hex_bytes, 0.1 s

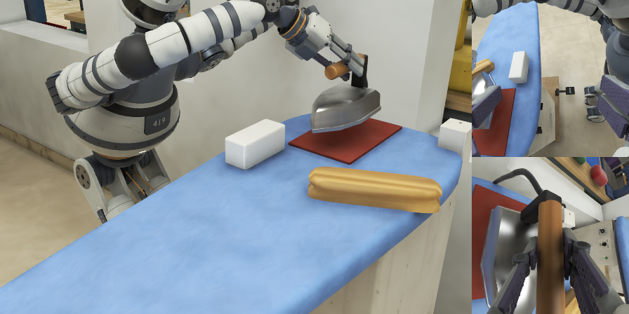R 239 346 1121, 78 61 14, 59 -64 -49, 28. L 31 240 1346, -38 66 -65, -75 19 63, 120. Camera 514, 0 44 90, 100 1 0

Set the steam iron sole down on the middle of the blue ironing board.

6FE81D752800800800D82800800800800800800000
